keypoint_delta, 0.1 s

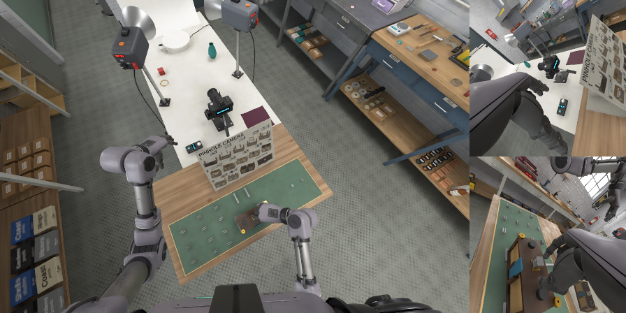R 124 796 8, -17 98 7, -98 -17 13, 22, tips 15 21 124, 23 72 126, 5 43 74, -11 40 66, -27 38 59. L -285 620 251, 0 100 0, -29 0 -96, 96, tips 15 12 123, 26 -105 124, 5 -106 125, -16 -106 122, -40 -102 103. Base. Head -3 69. Camera 939, 0 93 36, 100 0 0

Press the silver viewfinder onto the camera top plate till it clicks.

R499480500496499501505500499t500500500i500499500m500500500r500500499l500500500 L500500500 B500500500
